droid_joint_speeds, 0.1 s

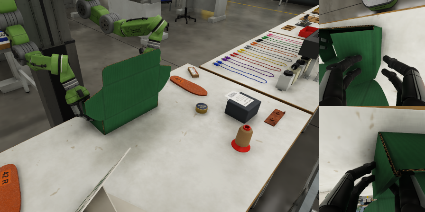R joints -5 -18 37 86 156 88 66, 545 -146 42, 50 8 -86, -7 100 6, 3, tips 18 4 144, 18 23 144, -18 21 145, -18 2 144. L joints 9 -5 65 45 68 -126 -53, 560 175 121, 12 -37 -92, 9 93 -36, 47, tips 18 33 146, 18 -31 146, -18 -34 147, -18 33 146. Torso joints 789. Base. Camera 1258 -470 663, -55 58 -60, 71 70 3

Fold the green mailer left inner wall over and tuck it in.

[0.00, 0.00, 0.00, 0.00, 0.00, 0.00, 0.00, 1.00, 0.000, 0.000, 0.000, 0.000, 0.000, 0.000, 0.000, 0.000, 0.000, 0.000, 0.000, 0.000, -0.05, 0.07, -0.19, -0.04, -0.05, 0.17, -0.12, 0.61, 0.000, 0.000, 0.000, 0.000, 0.000, 0.000, 0.000, 0.000, 0.000, 0.000, 0.000, 0.000, 0.000, 0.000, 0.000, 0.00]
